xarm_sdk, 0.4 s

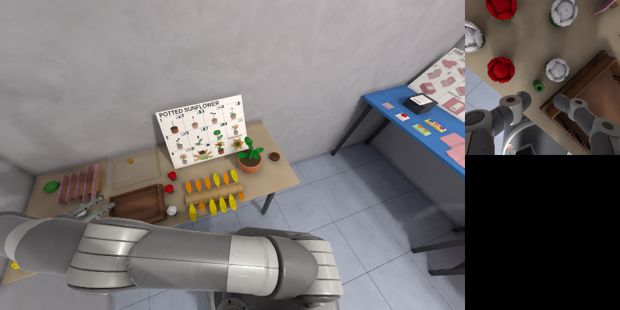R 119 740 80, 22 1 -97, 92 -32 21, 31, tips 0 -28 176, 30 125 157, 0 26 178, -30 125 157. Base. Camera 13 165 811, 58 6 -81, 10 -99 0
arm.set_servo_cartesian([118.6, 739.9, 80.0, 168.1, -4.9, 71.8])
arm.set_gripper_position(171)
arm.move_thumb(0.0, -28.2, 176.2)
arm.move_index(30.3, 124.5, 157.2)
arm.move_middle(0.0, 25.7, 177.8)
arm.move_ring(-30.3, 124.8, 156.7)
base.move(0.0, 0.0, 0.0)

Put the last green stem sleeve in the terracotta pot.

arm.set_servo_cartesian([122.4, 741.7, 68.0, 168.2, -5.0, 71.8])
arm.set_gripper_position(169)
arm.move_thumb(0.0, -28.1, 176.2)
arm.move_index(30.3, 124.4, 157.6)
arm.move_middle(0.0, 25.3, 178.6)
arm.move_ring(-30.3, 124.2, 157.0)
base.move(-0.1, 0.0, 0.0)
